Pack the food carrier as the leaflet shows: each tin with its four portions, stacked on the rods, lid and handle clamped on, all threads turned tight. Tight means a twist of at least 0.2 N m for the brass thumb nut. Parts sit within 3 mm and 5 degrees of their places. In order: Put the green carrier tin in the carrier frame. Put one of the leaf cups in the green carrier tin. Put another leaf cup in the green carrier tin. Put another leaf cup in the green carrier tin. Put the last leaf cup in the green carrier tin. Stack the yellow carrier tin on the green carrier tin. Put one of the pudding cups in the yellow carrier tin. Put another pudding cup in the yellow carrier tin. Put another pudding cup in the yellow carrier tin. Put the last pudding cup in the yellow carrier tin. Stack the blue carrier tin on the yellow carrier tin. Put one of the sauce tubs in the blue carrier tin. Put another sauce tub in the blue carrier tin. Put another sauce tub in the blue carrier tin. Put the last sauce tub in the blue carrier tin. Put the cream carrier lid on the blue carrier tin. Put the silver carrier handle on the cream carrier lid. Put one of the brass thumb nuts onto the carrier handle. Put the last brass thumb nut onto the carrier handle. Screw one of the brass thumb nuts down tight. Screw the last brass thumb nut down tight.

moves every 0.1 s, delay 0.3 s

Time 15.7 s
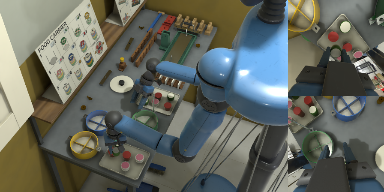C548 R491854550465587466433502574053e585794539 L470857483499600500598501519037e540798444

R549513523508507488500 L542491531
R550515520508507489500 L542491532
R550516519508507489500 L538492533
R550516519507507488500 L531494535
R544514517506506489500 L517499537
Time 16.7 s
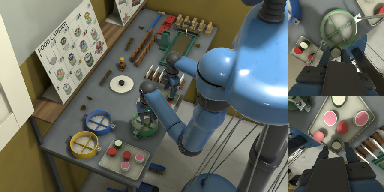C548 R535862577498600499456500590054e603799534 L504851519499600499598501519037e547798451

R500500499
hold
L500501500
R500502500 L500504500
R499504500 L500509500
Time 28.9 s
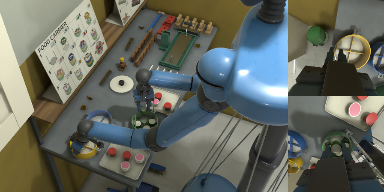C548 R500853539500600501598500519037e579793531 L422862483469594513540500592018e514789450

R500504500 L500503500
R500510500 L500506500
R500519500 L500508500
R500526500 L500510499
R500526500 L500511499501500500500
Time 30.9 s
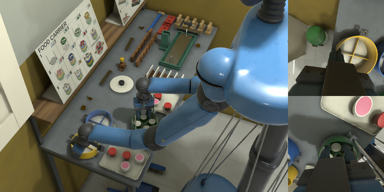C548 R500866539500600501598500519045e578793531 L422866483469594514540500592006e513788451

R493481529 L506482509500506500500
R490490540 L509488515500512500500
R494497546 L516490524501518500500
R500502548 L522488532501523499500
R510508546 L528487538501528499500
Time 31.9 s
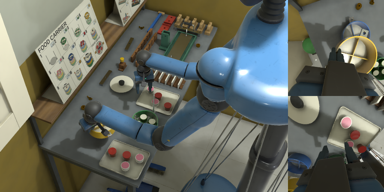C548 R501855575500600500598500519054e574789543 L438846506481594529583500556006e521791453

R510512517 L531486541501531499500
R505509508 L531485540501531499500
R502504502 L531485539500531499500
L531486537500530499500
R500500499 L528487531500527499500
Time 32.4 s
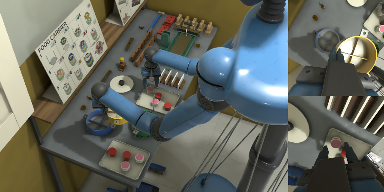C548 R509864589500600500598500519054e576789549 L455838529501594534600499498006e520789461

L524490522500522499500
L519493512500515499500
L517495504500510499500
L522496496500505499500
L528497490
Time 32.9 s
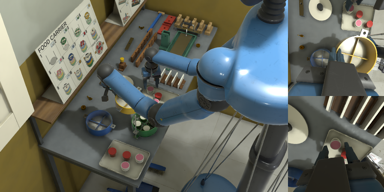C548 R509864590500600500598500519054e576789549 L469832546518594529588498452006e517782473

L530498484
L529500481
L520504486
L510506493
L503504498
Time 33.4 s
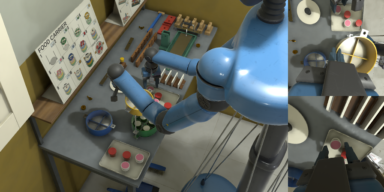C548 R509864589500600500598500519054e576789549 L484830542521594528583498444006e524788469

hold
hold
L500499500
hold
hold
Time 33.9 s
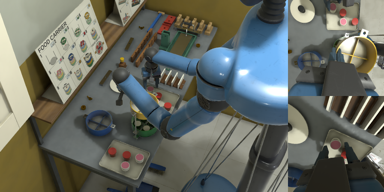C548 R509864590500600500598500519054e576789549 L488832539521594528583498444006e529791465

hold
R500499500 L500499499
hold
hold
hold
L501499500500499499500
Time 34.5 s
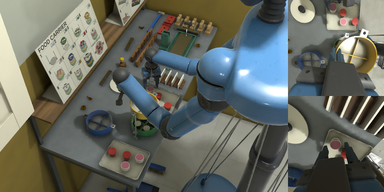C548 R509864589500600500598500519054e576789549 L488832539521594528583498444006e529791465

L501500500499497499500
L500500499499495499500
L500500499499494499500
L500500500499494499500
L500501500500496499500
L500503500
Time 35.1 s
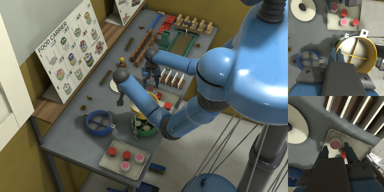C548 R509864590500600500598500519054e576789549 L488833539521594528586496449006e529791465

L500505500
L501509500
L501514499
L500515499
L500515500
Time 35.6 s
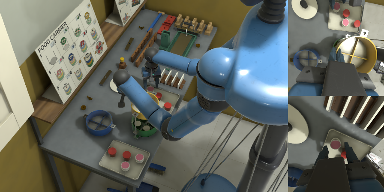C548 R509864589500600500598500519054e576789549 L488835539520594529588496453006e530792464

L500522500
L501530499
L501530499
L500526499
L500518500
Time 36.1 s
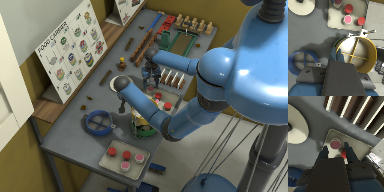C548 R509864589500600500598500519054e576789549 L488846539520594529588496453006e530792463

L500512500500500500510
L501505500500500500509
hold
L501500499
L500499499
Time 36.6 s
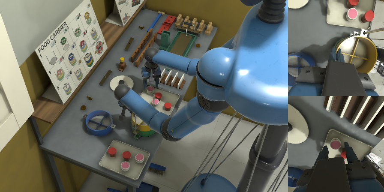C548 R509864589500600500598500519054e576789549 L488858539520594529588496453006e530792464

L500494500
L499488499500500500539
L493482496499500501500
L486479490498500502500
L475486481496499503500
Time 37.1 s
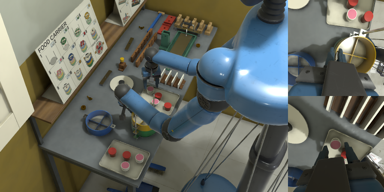C548 R509864589500600500598500519054e576789549 L488856539520594529588496453015e530792464

L467496472494499503500
L476503463494500504500
L491508457493500505500
L508511453493500505500
L520512453494500504500
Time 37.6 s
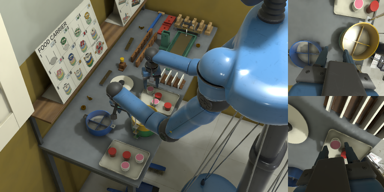C548 R509864590500600500598500519054e576789549 L476849529515596523589497454054e527791462

L524513453494500504500
L524513454494500504500
L524513454493500504500
L522513455493500504500
L520512460495500504500
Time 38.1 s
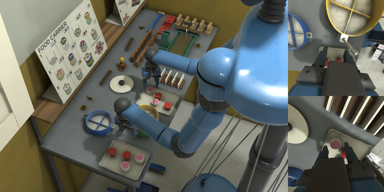C548 R509864589500600500598500519054e576789549 L484856503507599511589499455054e540798448

L517510467496499503500
L511510478497499502500
L505509490498500501500
L502506497
hold
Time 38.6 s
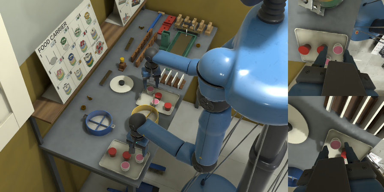C548 R509864589500600500598500519054e576789549 L495862481500600502590500456054e558800434

L500500500
hold
L501501500
L500506500
L499511499
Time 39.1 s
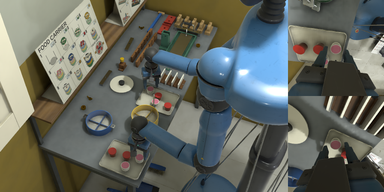C548 R509864590500600500598500519054e576789549 L495864480500600500589500455054e560800433

L500514499
L500513500500500500483
L500508500
hold
hold
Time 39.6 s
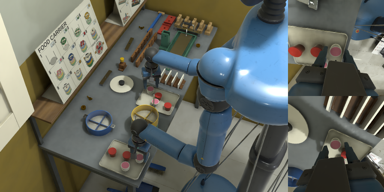C548 R509864589500600500598500519054e576789549 L496870480500600500589500455054e560800433

L501498500500500500496
L501494500
L500488500
L500479502
L501472504
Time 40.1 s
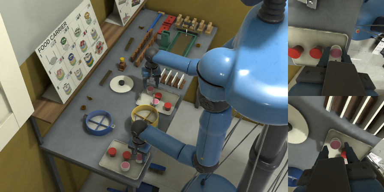C548 R509864589500600500598500519054e576789549 L496870480500600500589500455039e560800433

L503475508499496500500
L505480514500492500500
L508481525500487500500
L512479535500483499500
L514477541500481499500
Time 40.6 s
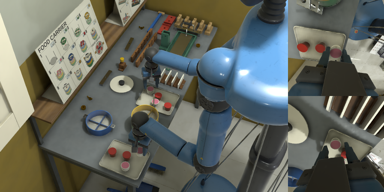C548 R509864589500600500598500519054e576789549 L496859483499600500591501459039e560800433

L514477543500480499500
L511479545501479500500
L508483545501479500500
L503490540500482499500
L499497532500487499500
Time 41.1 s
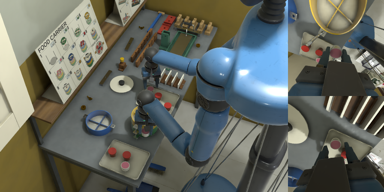C548 R509864589500600501598500519054e576789549 L502848501500600499599500488039e552800440

L498503520501492500500
L499506509501496500500
L500504503
hold
hold
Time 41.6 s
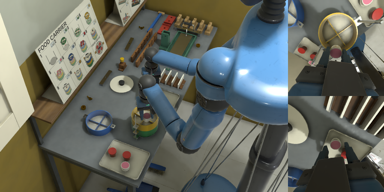C548 R509864590500600500598500519054e576789549 L503844521500600500598500519039e545798453

hold
R500504500 L499506499
R499508500 L499513499
R499510499 L500521499
R500509499 L500525499500500501500
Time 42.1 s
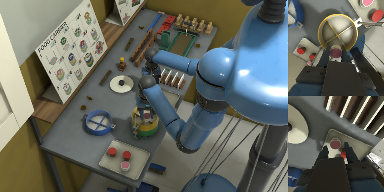C548 R509864589500600500598500519054e576789549 L503845521500600500598500519039e545798453

R500509500 L500521500
R500508500499500501482 L500513500500500500510
R501505500 L500506500500500500506
R501502500500500500500
R500500500
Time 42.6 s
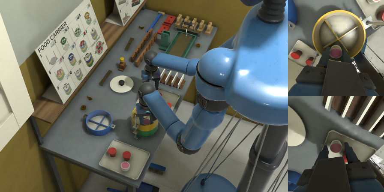C548 R509870589500600500598500519054e575788550 L503857521500600500598500519039e545798453

hold
hold
R500498500 L500499500
R500494500500500500496 L500494500
R500488499 L500487500
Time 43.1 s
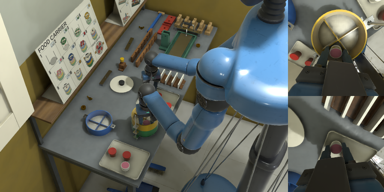C548 R509871589500600500598500519039e575788550 L503858521500600500598500519045e545798453

R500477497 L501478498
R499469493 L501473495500500500509
R495471480 L502478487500497500500
R491476467 L502487476500493500500
R488479459 L497498465500490500500
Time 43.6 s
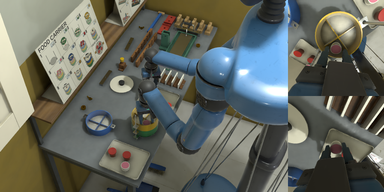C548 R509863589499600500598501519039e576789549 L503850520500600500598500519045e545798452

R486480455 L489507458500489500500
R486481454 L481514456500488500500
R487481454 L476517458500488500500
R489483454 L474517460499488500500
R492486455 L474517461499487500500
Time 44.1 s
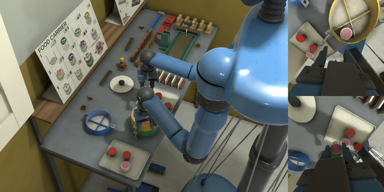C548 R503850568500600500598500519039e578792541 L501848503500600500594500535054e550799443

R497492458 L474518460499487500500
R501497464 L474517460499488501500
R502503477 L476515465500489501500
R501506489 L481513471500491501500
R501505497 L488512482499495501500
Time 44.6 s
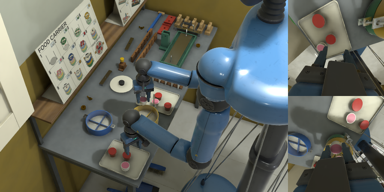C548 R499843544500600500598500519039e578792533 L486858480501600500583500556054e554800437

L494510492499498500500
L497505498
hold
hold
hold
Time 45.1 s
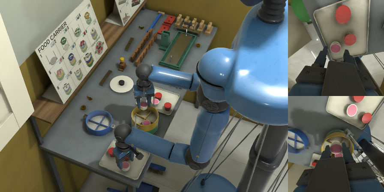C548 R500845539500600500598500519039e579793531 L479864469500600500576500565054e552800437

R500505499 L500504500
R500513499 L500509500
R500521500 L499510500500499501500
R500526500 L499509500
R500521500 L500509500
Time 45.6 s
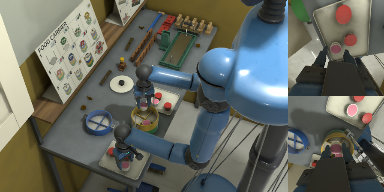C548 R500847539500600500598500519039e579793531 L479866469500600499576500565054e552800437

R500514500500500500510 L501509499500500500482
R500506500500500500506
L500501500
hold
hold
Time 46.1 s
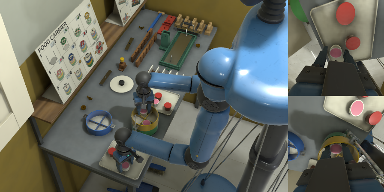C548 R500858539500600500598500519039e579793531 L479871469500600499575501566054e552800438

hold
L500499500500500500496
R500494500 L500494500
R500487500 L500487500
R500479500 L501478502
R500474502500500500509 L501473504
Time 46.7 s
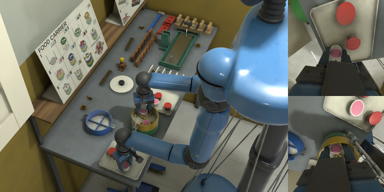C548 R500858539500600500598500519045e579793531 L479871469499600499575501566039e552800438

R500479504500498500500 L501477510500496500500
R500488507500494500500 L501483518500491500500
R498493511500485500500 L501487530500486499500
R497496515500477500500 L501487541501482499500
R497498520500472500500 L502486548501479500500
